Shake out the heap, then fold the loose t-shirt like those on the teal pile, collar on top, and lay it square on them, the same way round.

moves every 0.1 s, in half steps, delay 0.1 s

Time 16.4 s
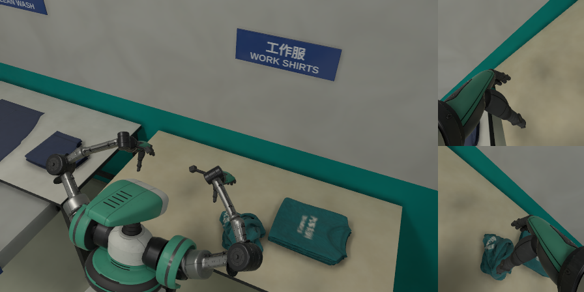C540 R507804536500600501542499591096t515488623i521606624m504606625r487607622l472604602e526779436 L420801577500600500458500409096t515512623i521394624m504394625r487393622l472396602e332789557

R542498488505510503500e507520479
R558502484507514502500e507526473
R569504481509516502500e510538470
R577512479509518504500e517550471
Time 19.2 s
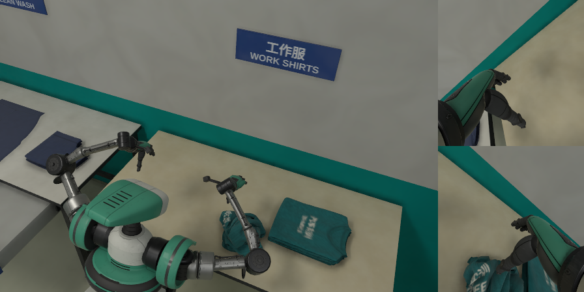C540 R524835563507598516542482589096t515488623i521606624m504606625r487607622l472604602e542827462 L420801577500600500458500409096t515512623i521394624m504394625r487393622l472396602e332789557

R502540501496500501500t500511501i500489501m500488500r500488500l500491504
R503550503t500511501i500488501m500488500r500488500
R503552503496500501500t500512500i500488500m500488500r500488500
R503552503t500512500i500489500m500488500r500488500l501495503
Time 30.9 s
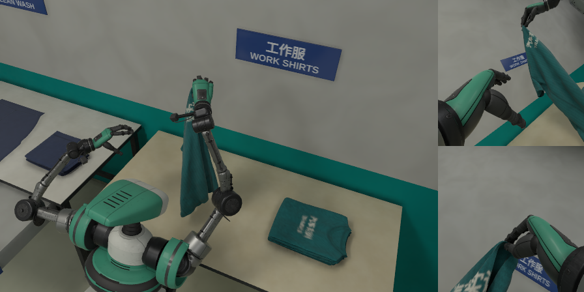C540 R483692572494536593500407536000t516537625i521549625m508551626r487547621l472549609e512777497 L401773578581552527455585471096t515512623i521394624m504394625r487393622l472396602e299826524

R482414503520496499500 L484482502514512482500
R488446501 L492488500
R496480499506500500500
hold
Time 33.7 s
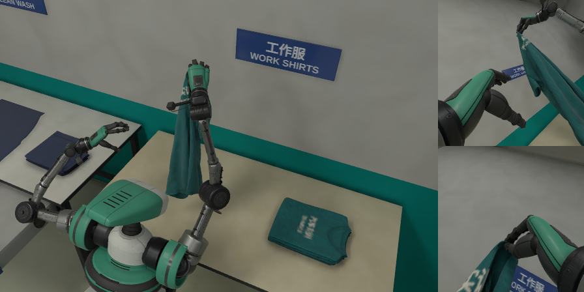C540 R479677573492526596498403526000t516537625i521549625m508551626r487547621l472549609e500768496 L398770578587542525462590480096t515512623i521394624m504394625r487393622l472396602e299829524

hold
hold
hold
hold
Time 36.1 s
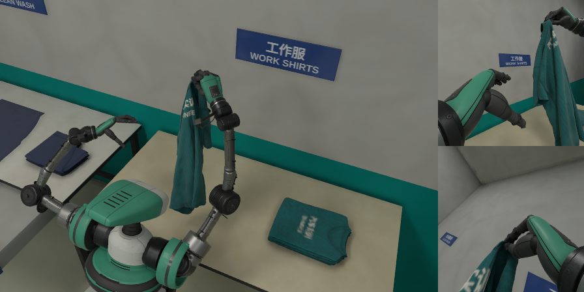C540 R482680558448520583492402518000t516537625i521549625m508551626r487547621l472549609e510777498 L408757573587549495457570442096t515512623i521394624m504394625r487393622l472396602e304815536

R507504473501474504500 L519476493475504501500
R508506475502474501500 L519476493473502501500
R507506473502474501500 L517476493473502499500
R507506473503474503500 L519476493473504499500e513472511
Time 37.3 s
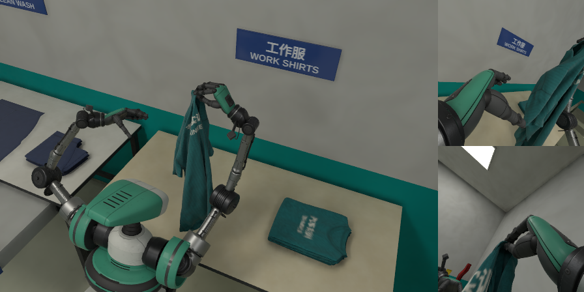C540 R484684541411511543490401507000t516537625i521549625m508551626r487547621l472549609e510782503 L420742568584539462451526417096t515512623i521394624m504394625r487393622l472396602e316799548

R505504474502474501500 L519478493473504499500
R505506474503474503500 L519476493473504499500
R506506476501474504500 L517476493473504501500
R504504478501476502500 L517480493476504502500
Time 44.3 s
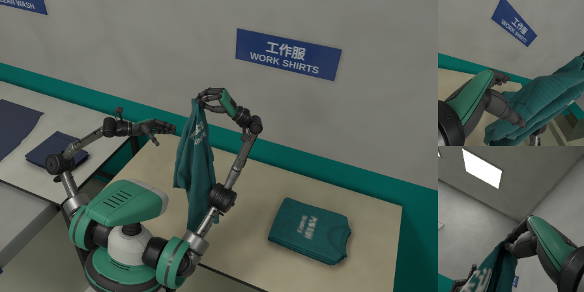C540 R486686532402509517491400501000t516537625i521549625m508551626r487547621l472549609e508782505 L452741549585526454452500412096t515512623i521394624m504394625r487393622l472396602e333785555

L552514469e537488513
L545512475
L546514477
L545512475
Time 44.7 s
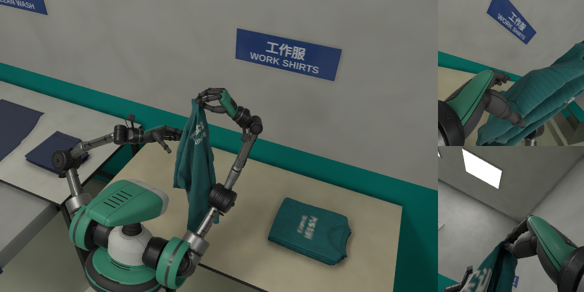C540 R486686533402509517491400501000t516537625i521549625m508551626r487547621l472549609e507782505 L463744543585527455453500412096t515512623i521394624m504394625r487393622l472396602e340781556

L543512474
L526508482
hold
hold
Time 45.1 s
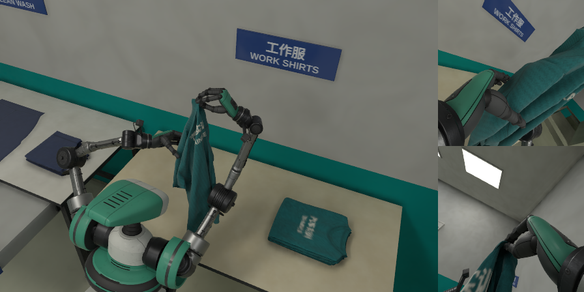C540 R486686532402509517492400501000t516537625i521549625m508551626r487547621l472549609e507782505 L470747538585527455453500412096t515512623i521394624m504394625r487393622l472396602e346778556

hold
hold
hold
L500498500
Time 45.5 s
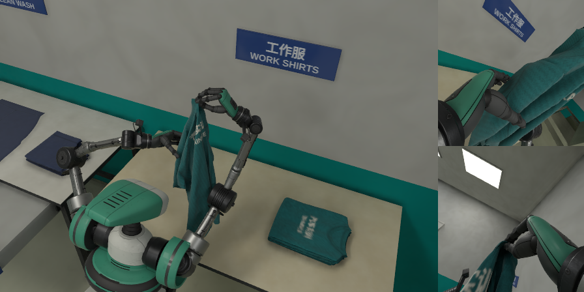C540 R486686532402509517491400501000t516537625i521549625m508551626r487547621l472549609e507782505 L470747539585526455453500412096t515512623i521394624m504394625r487393622l472396602e346778556

L500496500
hold
hold
L499500498
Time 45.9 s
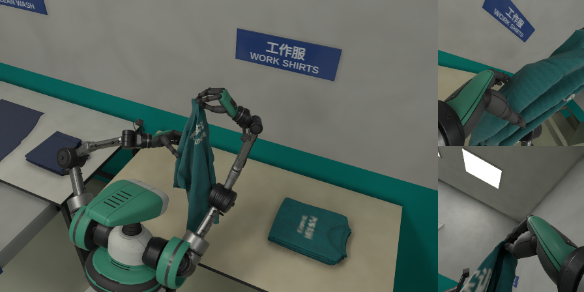C540 R486686532402509517491400501000t516537625i521549625m508551626r487547621l472549609e507782505 L470746539585526455453500412096t515512623i521394624m504394625r487393622l472396602e346778556

hold
hold
hold
hold
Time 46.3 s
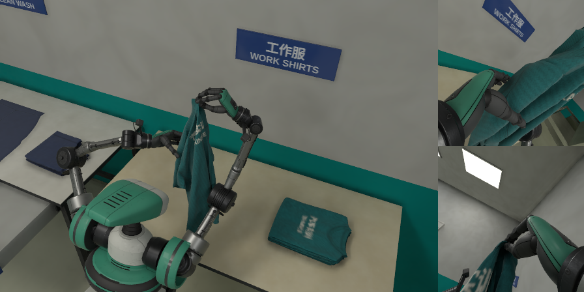C540 R486686532402509517491400501000t516537625i521549625m508551626r487547621l472549609e507782505 L470746539585526455453500412096t515512623i521394624m504394625r487393622l472396602e346778556

hold
hold
hold
hold
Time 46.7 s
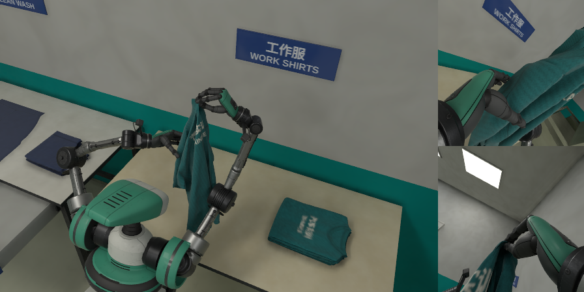C540 R486686532402509517491400501000t516537625i521549625m508551626r487547621l472549609e507782505 L470746539585526455453500412096t515512623i521394624m504394625r487393622l472396602e346778556

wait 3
Lt500496501i500504501m500504500r500505500l500503502
Lm500505500
Lt500496501i500505501m500505500r500505500l500503502
Lt500493500i500506500m500505500r500505500l500504502
Lt500494500m500505500r500505500
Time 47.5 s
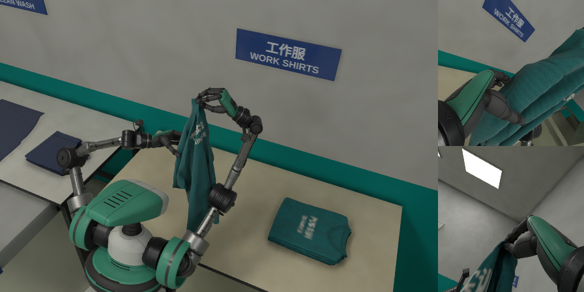C540 R486686532402509517491400501000t516537625i521549625m508551626r487547621l472549609e507782505 L470746539585526455453500412093t515508624i521400626m504399625r488399622l472399604e346778556

Lt500495500i500504500m500505500r500505500l500503501
Lt500495500i500505500m500505500r500505500
Lt500494500i500505500m500505500r500505500
Li500505500m500505500r500505500l500504502
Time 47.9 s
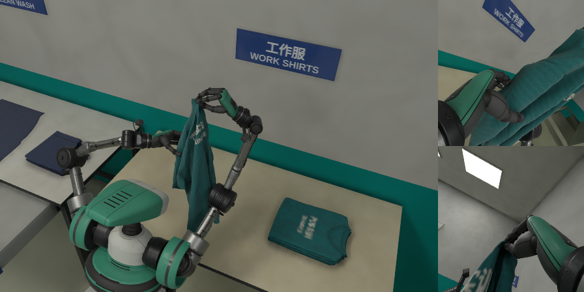C540 R486686532402509517491400501000t516537625i521549625m508551626r487547621l472549609e507782505 L470746539585526455453500412079t515500624i521407625m504406625r488406622l472403606e346778556

Lt500495500i500505500m500505500r500505500l501509504
Lt500495500i500505500m500505500r500505500l501514503
Lt500495500i500505500m500505500r500505500l500509502
Lt500495500i500505500m500505500r500505500l500504500
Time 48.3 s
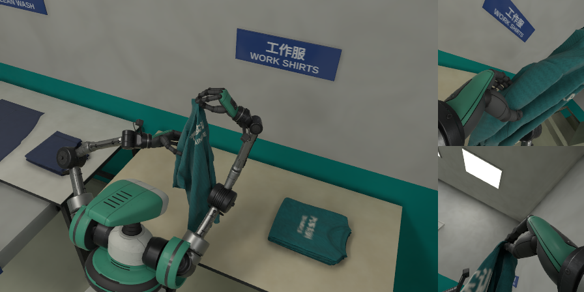C540 R486686532402509517491400501000t516537625i521549625m508551626r487547621l472549609e507782505 L470746539585526455453500412066t515493624i521413625m504412625r488412622l473415610e346778556

Lt500495500i500505500m500505500r500505500l500503500
Lt500495500i500505500m500505500r500505500
Lt500496500i500505500m500505500r500505500l500504500
Lt500496500i500505500m500505500r500505500l500503500
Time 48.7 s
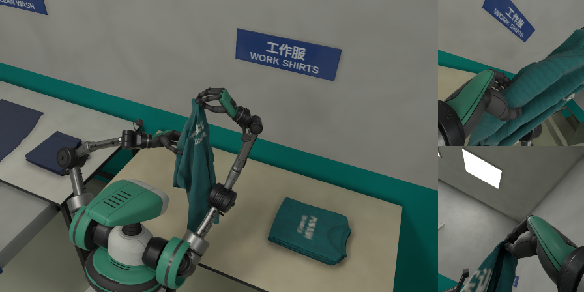C540 R486686532402509517491400501000t516537625i521549625m508551626r487547621l472549609e507782505 L470746539585526455453500412054t515488624i521419625m504418625r488418622l473419610e346778556

Lt500496500i500505500m500505500r500505500l500503500
Lt500496500i500505500m500505500r500505500l500503500
Lt500496500i500505500m500505500r500505500l500504500
Lt500496500i500505500m500505500r500505500
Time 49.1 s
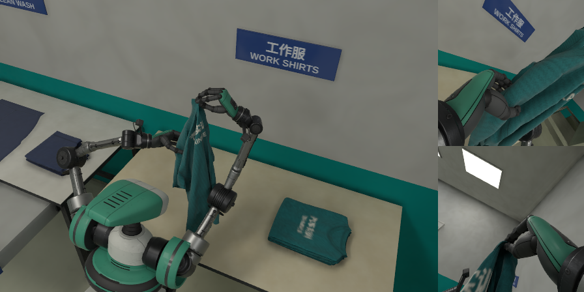C540 R486686532402509517491400501000t516537625i521549625m508551626r487547621l472549609e507782505 L470746539585526455453500412043t515483624i521426625m504424625r488425622l473423610e346778556

Lt500496500i500505500m500505500r500505500l500504500
Lt500496500i500505500m500505500r500505500l500504500
Lt500496500i500505500m500505500r500505500l500504500
Lt500496500i500505500m500505500r500505500l500504500
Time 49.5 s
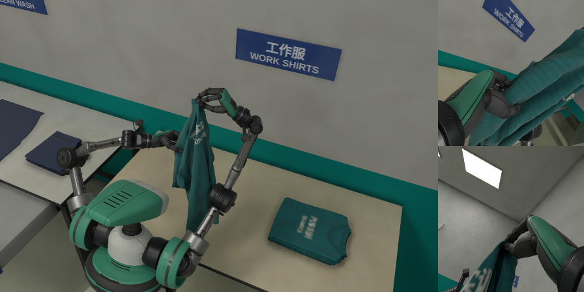C540 R486686532402509517491400501000t516537625i521549625m508551626r487547621l472549609e507782505 L470746539585526455453500412032t515478624i521432625m504431625r488431622l473428610e346778556

Lt500496500i500505500m500505500r500505500l500505500
Lt500496500i500505500m500505500r500505500l500505500
Lt500495500i500505500m500505500r500505500l500506500
Lt500495500i500506500m500505500r500505500l500506500
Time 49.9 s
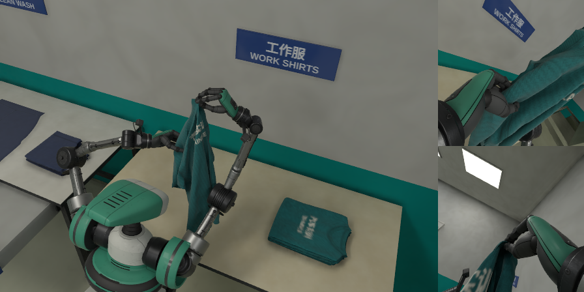C540 R486686532402509517491400501000t516537625i521549625m508551626r487547621l472549609e507782505 L470746539585526455453500412021t515474624i521438626m504437625r488437622l472434610e346778556

Lt500495500i500506500m500505500r500505500l500506500
Lt499495500i500506500m500505500r500505500l500506500
Lt499495500i500506500m500505500r500505500l500506500
Lt500495500i500506500m500505500r500505500l500506500
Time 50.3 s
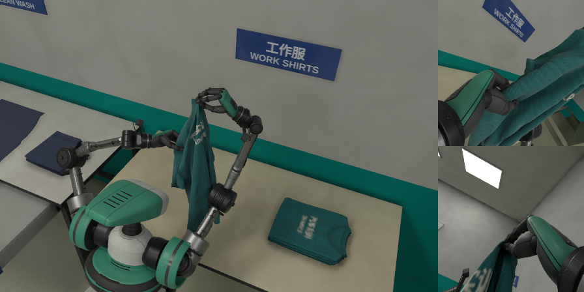C540 R486686532402509517491400501000t516537625i521549625m508551626r487547621l472549609e507782505 L470746539585526455453500412009t515468624i521445626m504443625r488443622l472442610e346778556

Lt500495500i500507499m500505500r500505500l500506500
Lt500495500i500506498m500505500r500505500l500506500
Lt500494500m500506500r500505500l501505499
Lt500492499r500504500
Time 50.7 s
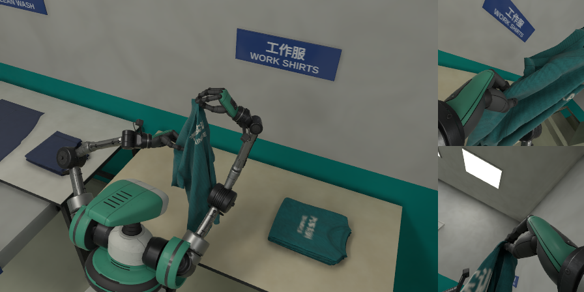C540 R486686532402509517491400501000t516537625i521549625m508551626r487547621l472549609e507782505 L470746539585526455453500412001t515465625i521450626m504449626r488450622l472449610e346778556

Lt502484494i499509496m500505497
Lt504467485i498519492m501509494
Lt506455474i496527486m501513492
hold
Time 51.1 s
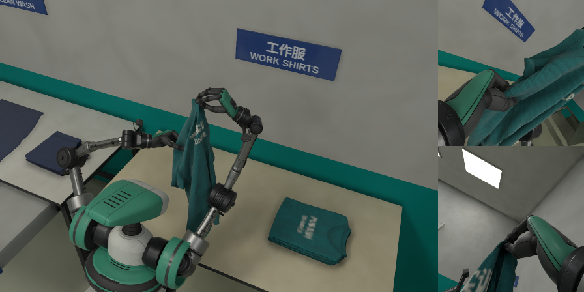C540 R486686532402509517491400501000t516537625i521549625m508551626r487547621l472549609e507782505 L470746539585526455453500412000t515463625i521449626m505451626r488453622l473451609e346778556

hold
hold
Lt507456474m501513493
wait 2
Lm502514493
hold
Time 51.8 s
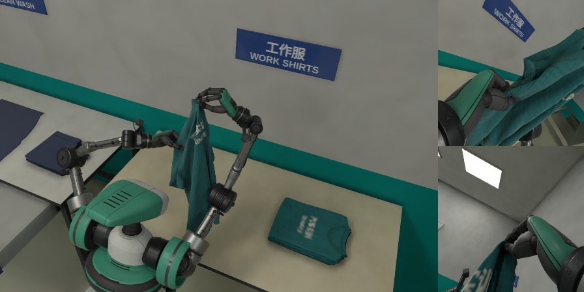C540 R486686532402509517491400501000t516537625i521549625m508551626r487547621l472549609e507782505 L470746539585526455453500412000t513460624i522450626m503451626r488453622l473451609e346778556

hold
Lt508457475
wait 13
R500502500 L484480509499498498500
R499506498500502500500 L467462517
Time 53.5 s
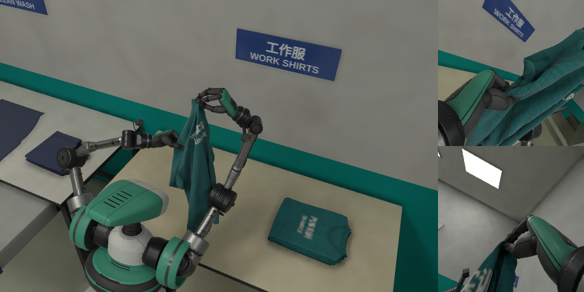C540 R486686532402509517491400501000t516537625i521549625m508551626r487547621l472549609e507782505 L470746539585526455453500412000t513459624i522450626m503451627r488453622l473451609e346778556

R498508499 L458454522499498498500e481500493
R498508501500502500500 L458454522499496498500
R500508500500502500500 L458454522499496498500
R501508498500504500500 L460454519499496496500
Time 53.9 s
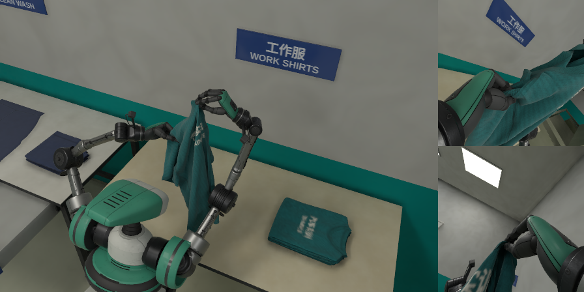C540 R486688533402509518491400501000t516537625i521549625m508551626r487547621l472549609e508784506 L463738543587525457455500411000t513459624i522450626m503451627r488453622l473451609e343778555

R501508498 L460454521e499506502
R500510500500502500500 L460454521499496498500e504504505
R499514502499504498500 L465450522498496499500
R496518501499504496500 L470444519499494498500
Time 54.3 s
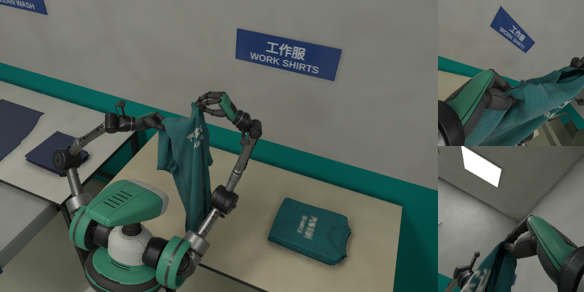C540 R486690532403509521491400502000t516537625i521549625m508551626r487547621l472549609e510787507 L454728548588523459457500409000t513459624i522450626m503451627r488453622l473451609e342779555

R494522502498506494500 L472442518499494498500
R495522504498506494500 L470440521499494496500
R495522504498506494500 L470440521499494496500e524484496
R495522504498506494500 L470440521499494498500
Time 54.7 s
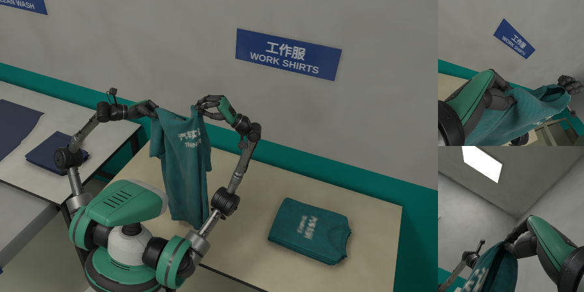C540 R485694533404512525488401503000t516537625i521549625m508551626r487547621l472549609e511791508 L448716553590521462461500408000t513459624i522450626m503451627r488453622l473451609e344775554

R497522503498506494500 L473442522499494498500
R497520503498504494500 L472440518499494496500
R492522502497506490500 L480442512499492496500e534474487
R489526505497506488500 L490444509499492498500e541470483
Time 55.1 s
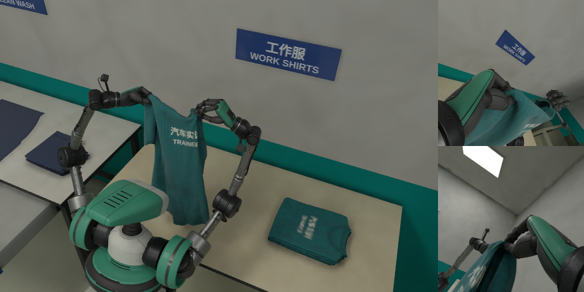C540 R484699535405516528485401505000t516537625i521549625m508551626r487547621l472549609e513795509 L442704558592520465465500406000t513459624i522450626m503451627r488453622l473451609e349771551

R491528505497506488500 L498446507499494498500e544468478
R491526507497508488500 L497446505499494498500e545466473
R489526507495508489500 L497446505499494498500
R489526505495506489500e516510491 L497446505499494498500
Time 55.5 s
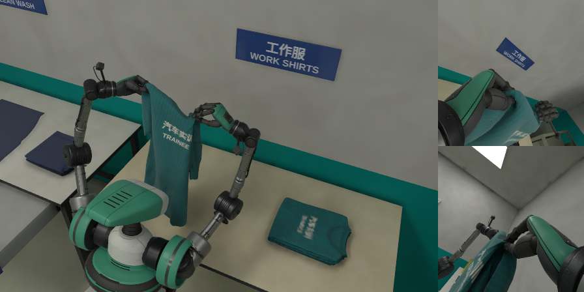C540 R482706536409525533477403509000t516537624i521549625m508551626r487547621l472549609e515798509 L441692560593519470469500405000t513459624i522450626m503451627r488453622l473451609e359764547

R489528505497506488500e516514491 L495444505499492498500
R491524505497506488500e509510495 L495448504499492498500
R494514502e504506499 L496468501
R498506499499502496500e500502500
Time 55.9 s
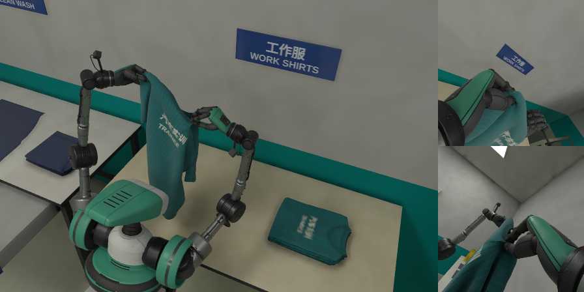C540 R480711538413533536470406513000t516537624i521550625m508551626r487547621l472549609e517800508 L440681561595519474473500404000t513459624i522450626m503451627r488453622l473451609e370755534

L497498505499498498500
R498498501500500500500
hold
hold
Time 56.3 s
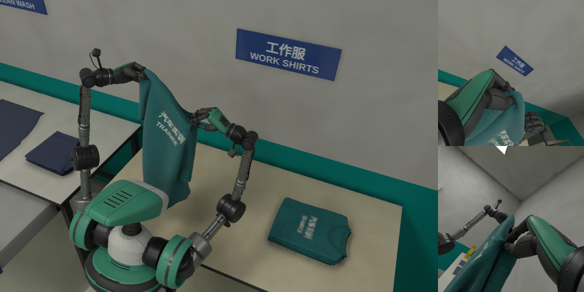C540 R480712538414534537469406514000t516537624i521550626m508551626r487547621l472549609e517800508 L440680562595518475474500403000t513459624i522450626m503451627r488453622l473451609e372754531

R501498498
hold
hold
hold
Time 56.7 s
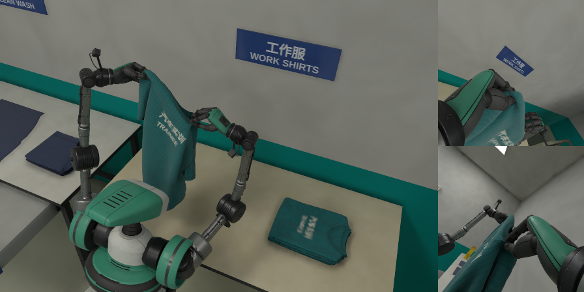C540 R480712538413534537469406513000t516537624i521550626m508551626r487547621l472549609e517800508 L440680561595518475474500403000t513459624i522450626m503451627r488453622l473451609e372754531

hold
hold
hold
hold
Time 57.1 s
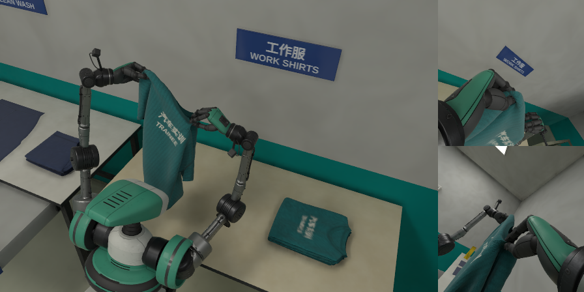C540 R480712538413534537469406513000t516537624i521550626m508551626r487547621l472549609e517800508 L440680561595518475474500403000t513459624i522450626m503451627r488453622l473451609e372754531

hold
hold
hold
hold
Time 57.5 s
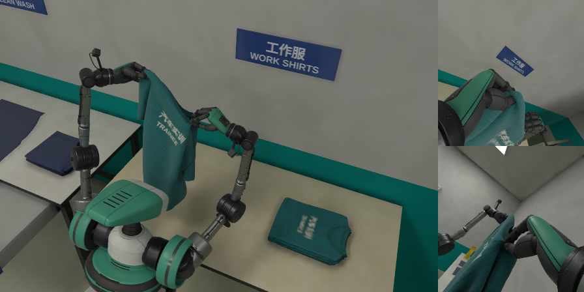C540 R480712538413534537469406513000t516537624i521550626m508551626r487547621l472549609e517800508 L440680561595518475474500403000t513459624i522450626m503451627r488453622l473451609e372754531

hold
hold
hold
hold
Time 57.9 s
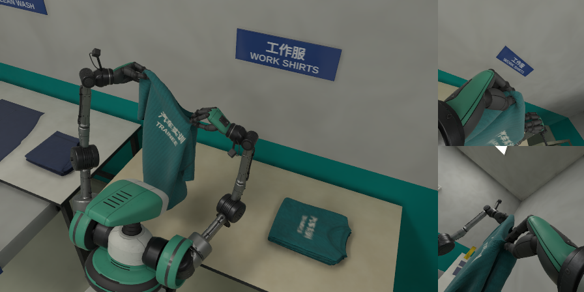C540 R480712538413534537469406513000t516537624i521550626m508551626r487547621l472549609e517800508 L440680561595518475474500403000t513459624i522450626m503451627r488453622l473451609e372754531

hold
hold
hold
hold
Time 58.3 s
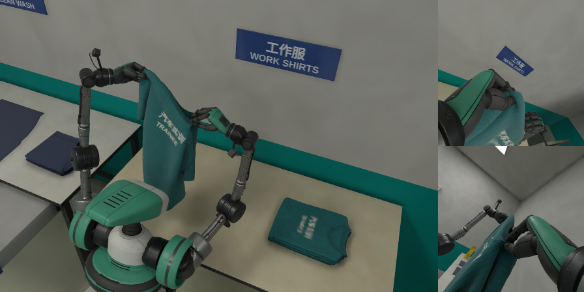C540 R480712538413534537469406513000t516537624i521550626m508551626r487547621l472549609e517800508 L440680561595518475474500403000t513459624i522450626m503451627r488453622l473451609e372754531

hold
hold
hold
hold
hold
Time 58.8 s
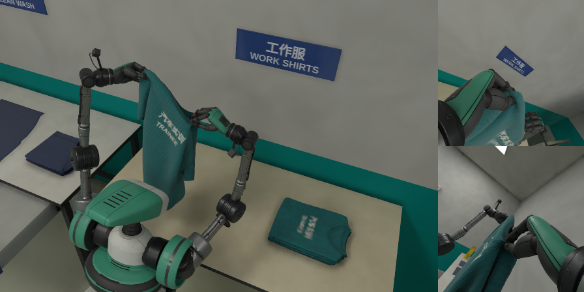C540 R480712538413534537469406513000t516537624i521550626m508551626r487547621l472549609e517800508 L440680561595518475474500403000t513459624i522450626m503451627r488453622l473451609e372754531

hold
hold
hold
hold
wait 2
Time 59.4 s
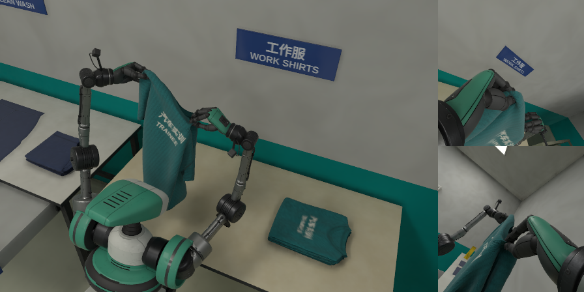C540 R480712538413534537469406513000t516537624i521550626m508551626r487547621l472549609e517800508 L440680561595518475474500403000t513459624i522450626m503451627r488453622l473451609e372754531

hold
hold
hold
hold
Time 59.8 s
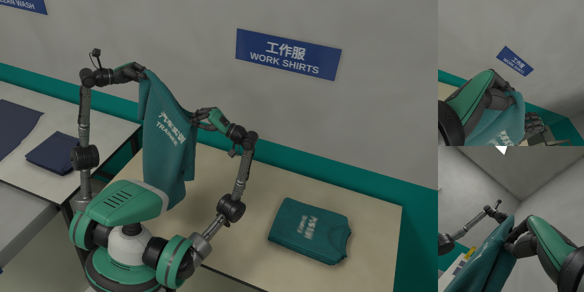C540 R480712538413534537469406513000t516537624i521550626m508551626r487547621l472549609e517800508 L440680561595518475474500403000t513459624i522450626m503451627r488453622l473451609e372754531

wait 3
Rt504536482i497481491m497490495r499505502l499504501
Rt500505499i500510502m497512502r498522505l495518503
Rt499465502i500538503m499545502r496548503l497546497
Rt500453500i501550499m499549501r498550498l500545494
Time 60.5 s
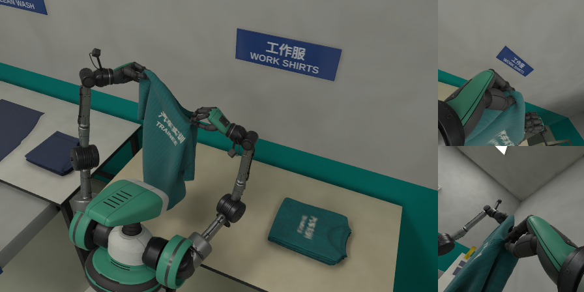C540 R480712538413534537469406513003t515539624i522556627m504557627r486561625l468561612e517800508 L440680561595518475474500403000t513459624i522450626m503451627r488453622l473451609e372754531

Rt500452497i499541497r502534496
Rt500476495i499522495m499518496r504516496l502513494
Rl503506496
hold
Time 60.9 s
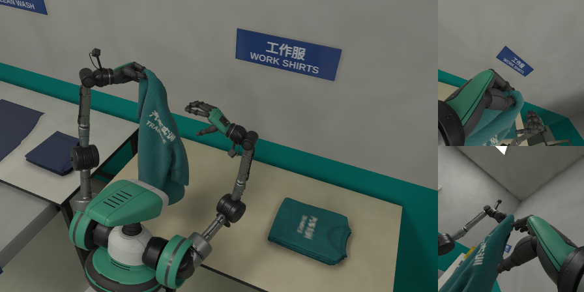C540 R480712538413534537469406513096t515488623i521603625m504604626r487605622l470601604e517800508 L440680562595518475474500403000t513459624i522450626m503451627r488453622l473451609e372754531

hold
hold
Rt500501500
hold
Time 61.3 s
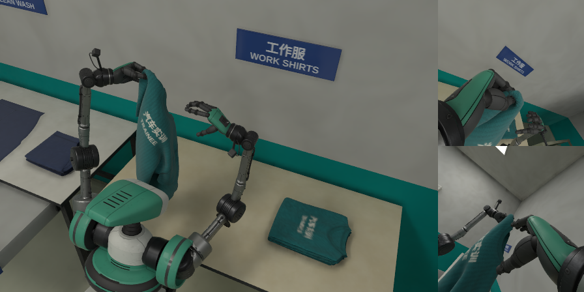C540 R480712538413534537469406513096t515487623i521604625m504607625r488607622l473601604e517800508 L440680561595518475474500403000t513459624i522450626m503451627r488453622l473451609e372754531

hold
hold
hold
hold
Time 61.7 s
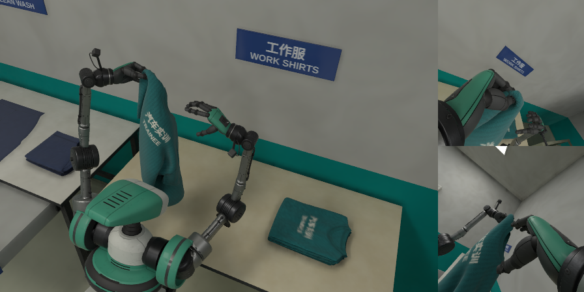C540 R480712538413534537469406513096t515488623i521604625m504607625r488607622l473601604e517800508 L440680561595518475474500403000t513459624i522450626m503451627r488453622l473451609e372754531

hold
hold
hold
hold
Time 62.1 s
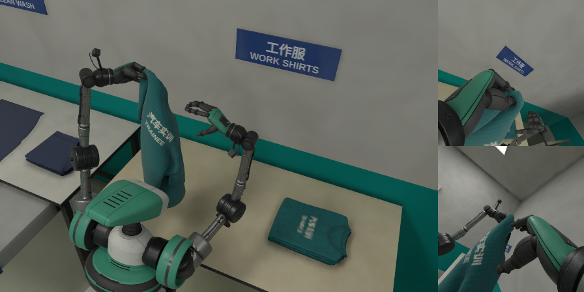C540 R480712538413534537469406513096t515488623i521604625m504607625r488607622l473601604e517800508 L440680561595518475474500403000t513459624i522450626m503451627r488453622l473451609e372754531

hold
hold
R509504493499502498500
R529514486496504493500
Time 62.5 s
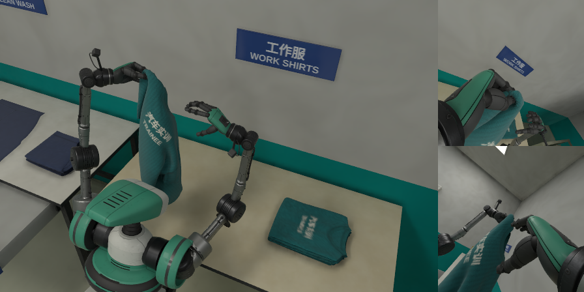C540 R480712538414534537469406514096t515488623i521604625m504607625r488607622l473601604e517800508 L440680561595518475474500403000t513459624i522450626m503451627r488453622l473451609e372754531

R546520477495506489500
R551520474495506489500l499503498
R549520474495506489500
R548520477494506487500
